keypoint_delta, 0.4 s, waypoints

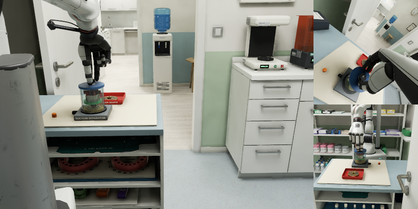R -259 236 1032, 0 100 -1, -4 1 100, 45, tips 22 32 177, 34 98 178, 8 97 178, -14 57 94, -30 55 85. Base. Camera 397, 0 32 95, 100 1 0

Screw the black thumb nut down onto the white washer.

R500498490510499519489499479t499511498i499497500m500496499r500500498l500500498 B500500500
